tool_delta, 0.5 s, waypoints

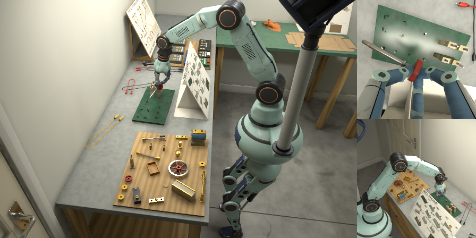R -81 821 1270, -14 99 3, 39 3 92, 5, tips 0 -14 146, 6 7 143, -5 7 144. Base. Camera 1853, 2 65 76, 100 -3 0

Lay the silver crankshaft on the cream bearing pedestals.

R513563512499500589495t500517490i488490491m513489490 B500500500
